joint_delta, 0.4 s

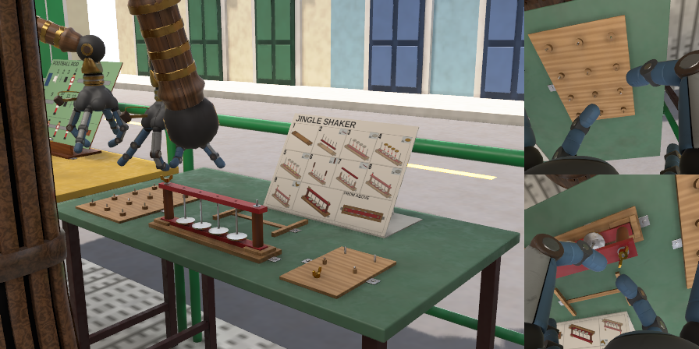R joints 18 16 -73 106 17 -114 36, 421 84 156, -5 -5 -100, 91 40 -7, 24, tips 0 -22 163, 144 0 159, 0 21 162, -146 0 157. L joints 85 78 -128 123 57 -67 -6, 424 413 181, 0 0 -100, -57 82 0, 55, tips 0 38 168, 146 0 157, 0 -37 168, -146 0 157. Torso joints 616. Base. Camera -557 -1135 520, 72 65 -24, 67 -74 -2

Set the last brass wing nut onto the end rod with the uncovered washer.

R666477379552475485399499t500500500i502500498m500500500r500500500 L499500500500501500500501t500500500i500500500m500500500r500500500 B500500500
